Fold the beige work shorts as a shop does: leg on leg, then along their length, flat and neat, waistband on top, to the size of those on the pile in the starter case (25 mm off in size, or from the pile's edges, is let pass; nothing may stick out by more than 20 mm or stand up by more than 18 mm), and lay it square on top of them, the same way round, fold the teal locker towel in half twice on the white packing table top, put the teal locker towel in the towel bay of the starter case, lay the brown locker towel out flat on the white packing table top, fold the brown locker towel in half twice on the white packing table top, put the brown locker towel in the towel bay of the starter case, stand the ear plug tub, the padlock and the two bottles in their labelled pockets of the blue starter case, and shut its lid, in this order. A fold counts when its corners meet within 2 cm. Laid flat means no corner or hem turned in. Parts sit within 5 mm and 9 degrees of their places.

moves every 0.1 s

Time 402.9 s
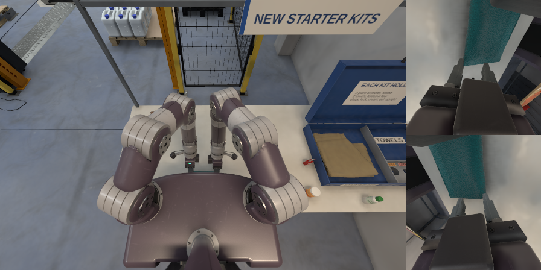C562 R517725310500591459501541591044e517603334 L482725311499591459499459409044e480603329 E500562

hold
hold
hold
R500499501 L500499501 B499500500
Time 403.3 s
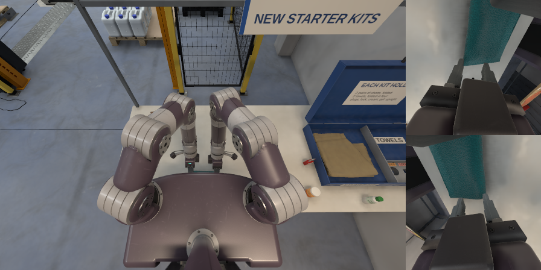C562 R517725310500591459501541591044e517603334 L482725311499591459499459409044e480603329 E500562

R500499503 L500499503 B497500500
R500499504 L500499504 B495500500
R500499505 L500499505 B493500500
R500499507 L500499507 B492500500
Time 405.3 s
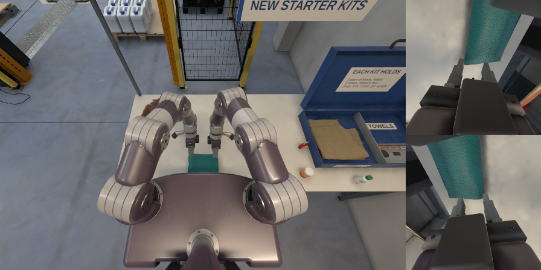C562 R516724339500591459501541591044e523607339 L482725340500591459499459409044e474609336 E500562

R500500512 L500499512 B487499500
R500500511 L500499510 B488500500
R500499509 L500499509 B490500500
R499499507 L499500507 B492500500
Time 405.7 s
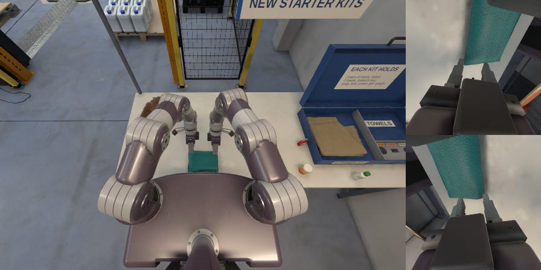C562 R516725344500591459501541591044e524609340 L482725344499591459499459409044e473611337 E500562

R499499507 L499499507 B493500500
R500500506 L500500505 B494500500
R500500503 L500500503 B496500500
R500499500
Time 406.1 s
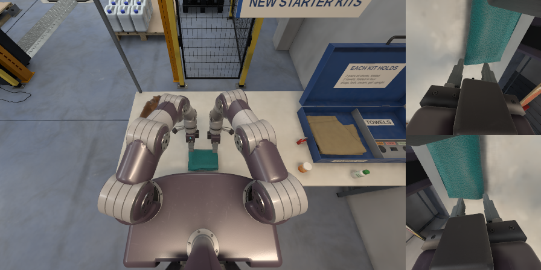C562 R516725346500591459501541591044e525610339 L482725346499591459499459409044e472612337 E500562

R500499500 L500499500
hold
hold
hold
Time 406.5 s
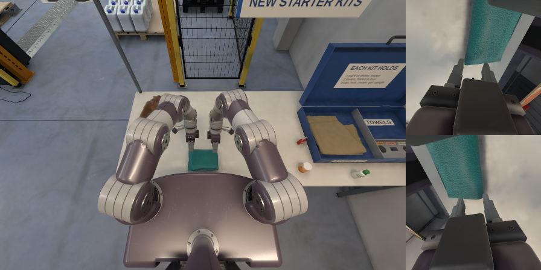C562 R516725346500591459501541591044e525610339 L482725346499591459499459409044e472612336 E500562

R500499498502500500500 L500499497502500500500
R500500497504500500503 L501500496504500500503
R500502497505500500500 L502502496506500500500
R500503498506500500504 L501504496506500500500
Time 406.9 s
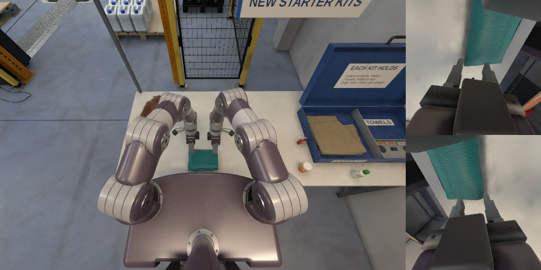C562 R516726345500594465501535594049e524608339 L482726345499594465499465406047e473610336 E500562

R501506497507500500500 L501506496507500500500
R501508497508500500503 L501507497508500500505
R500510498508500500500 L501509496508500500500
R500511498508499500500 L501511497508500500500
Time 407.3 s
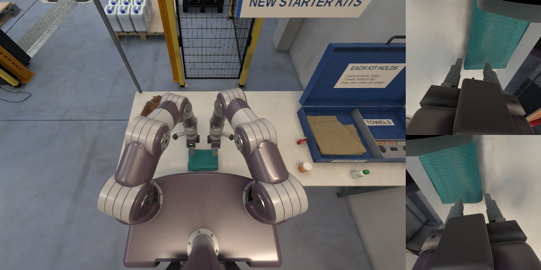C562 R516729345500597474501526597052e523608338 L482730344499597474499474403052e475609334 E500562

R500512498506499500500 L501512498506500500500
R500512499505500500500 L500512498504500499500
R500512499 L500512500
R500512499 L500512499501500500500
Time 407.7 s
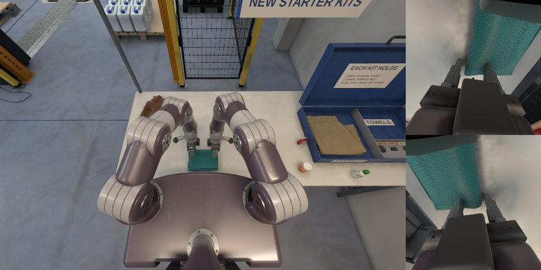C562 R516736345500598481501519598052e522611337 L483736344500598480499480402052e475613334 E500562

R500507500 L500507499
hold
hold
hold
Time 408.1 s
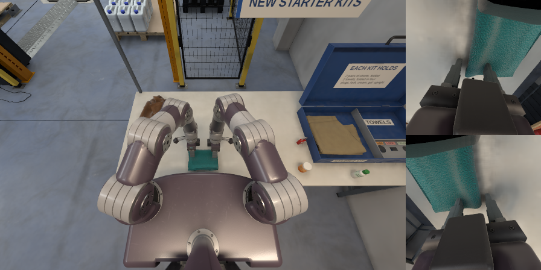C562 R516736345500598481501519598052e522613338 L483737344500598481499481402052e475615334 E500562

R500501498499500500495 L499501497500500500495
R500500496498500500489 L500500496499500500489
R501500495498500500500 L500500495498500500500
R501501495497500500492 L500501496497500500492
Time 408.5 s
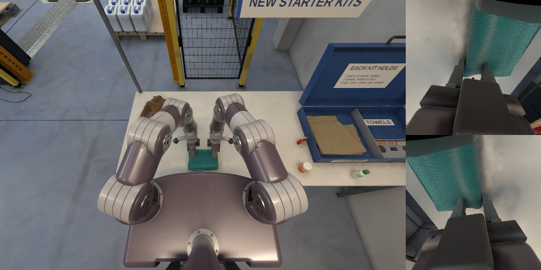C562 R517736344500597478501522597034e523613338 L483737343500597478499478403034e475614334 E500562

R500500495497500500500 L499501496497500501500
R500500496497500500496 L499501496497500501496
R501501496497500500500 L500501495497500500500
R501501496498500500494 L499501495498499500494
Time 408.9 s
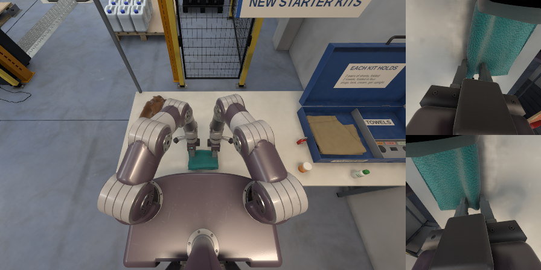C562 R516736342499596473501527596025e523614338 L483737342500596473499473404026e475616334 E500562

R500500495502500500500 L499500495501500500500
R500500496506500500496 L499500495505500500495
R500499495509500499500 L499500495510500501500
R500499495512500499494 L499500495513500501494
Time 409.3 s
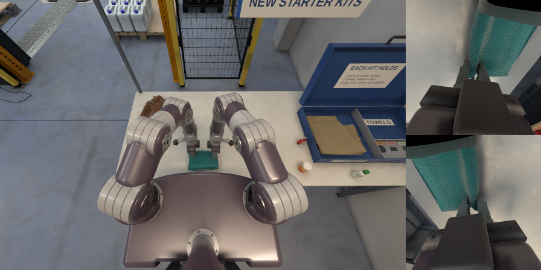C562 R516736341500599483501517599017e521612337 L483736341500599484499484401018e476613333 E500562

R500499495514500500500 L499500494513500500500
R500499496514500500496 L500501495513500500494
R501500497512500500500 L500501495512500500500
R502501496510500500495 L500501495510500500494
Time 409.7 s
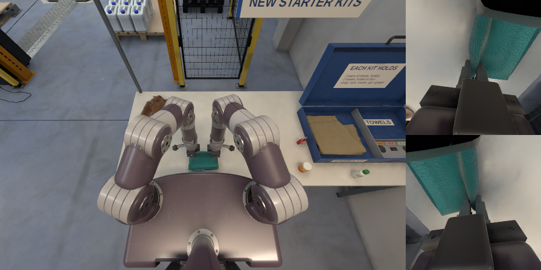C562 R516735341500600502501498600013e520609332 L483735340501600502499502400015e479609330 E500562

R501501496508500500500e502502481 L499502495507500501500e509500504
R501501496505500500494e501502485 L499502496505500501493
R502501496502500500494 L499502497503500500500
R501502497501500500494 L499502497501500500493
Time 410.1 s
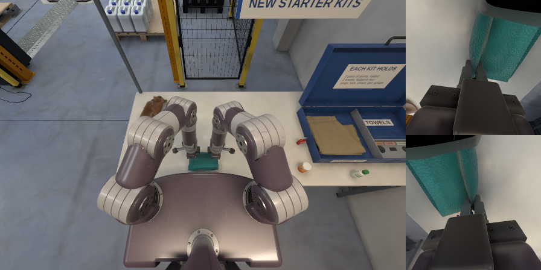C562 R516735340499600509501491600010e520609326 L483736340501600509499509400013e481609331 E500562

R501502498500500499495 L499502497500500500493
R501502498500500499495 L499503498500500501493
R501502498500500500500
hold
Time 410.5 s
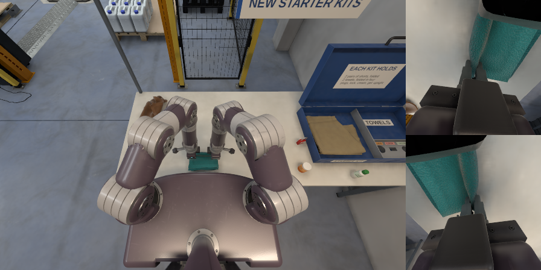C562 R516735340500600509501491600010e520609326 L483736340500600509499509400013e481609331 E500562

hold
hold
hold
R502496498 L499496498499500500500
R502488498499500500500 L499488497
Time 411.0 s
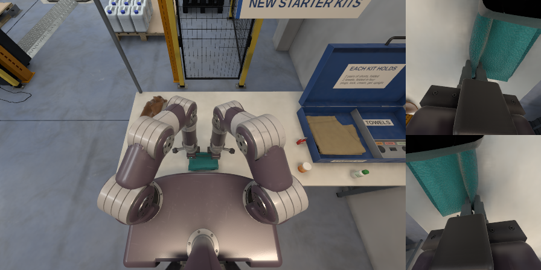C562 R516734340500600509501491600010e520608326 L483735340500600509499509400012e481608331 E500562

R501482498498500499500 L499482497498500500500
R501478497497500499500 L500478497497500500500
R500474495497500500500 L499475496497499500500
R500472494496500500500 L499472494496500500500
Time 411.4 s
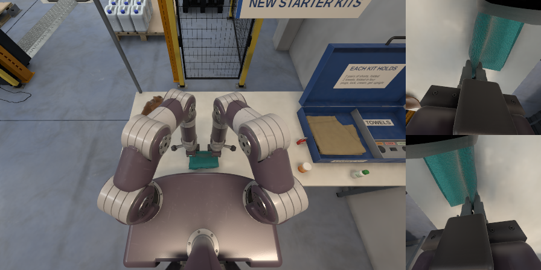C562 R516725339500600506501494600009e520599326 L483726338501600506499506400012e480599329 E500562

R501471494495500500500 L500470494496500501500
R501469495495500500500 L500469495496500501500
R501468497 L500469497497500500500
R501468497 L499468499
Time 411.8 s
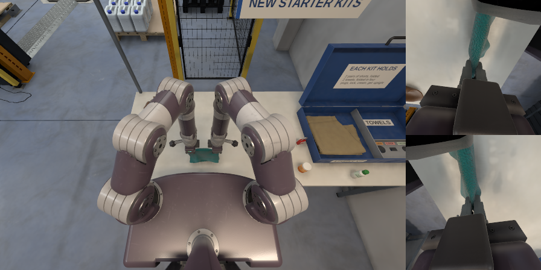C562 R516712338500600501501499600009e520585328 L483713337500600501499501400012e479586328 E500562

R500469498 L499468499
R500470499 L499469500
R501475500e500485502 L499475501e495479490
R501480500 L500480501
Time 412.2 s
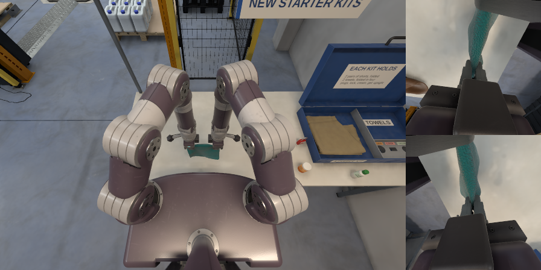C562 R516699339499600501501499600009e520573328 L483700338501600501499501400012e477574325 E500562

R501481500 L500481501
R501480501 L500479502
R501479502 L499478503
R501480503 L499480503
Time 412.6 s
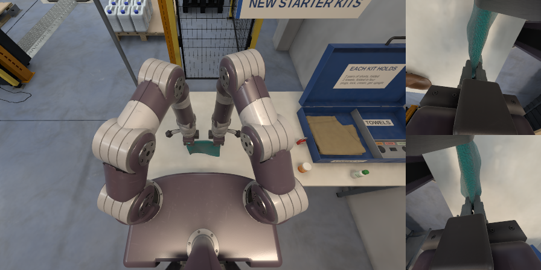C562 R516690340499600501501499600009e522565326 L483691339501600501499501400012e475566321 E500562

R500483503 L499483503
R500490501 L499489502
hold
R501499499
